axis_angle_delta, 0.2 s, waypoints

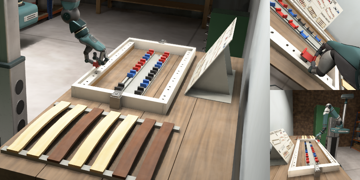R 85 -392 75, 1 2 -100, 1 -100 -2, 12, tips 18 28 107, 18 65 108, 6 45 63. Base. Camera -1364 -928 649, 89 22 -40, 27 -96 7

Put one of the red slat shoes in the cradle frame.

position: -0.3 0.0 0.0; rotation: 0.14 -0.99 0.07 0.3; gripper: 0.0; thumb: 0.0 0.6 -0.2; index: 0.1 -0.9 -0.4; middle: 0.0 0.0 0.0
base: 1.0 0.0 -0.2
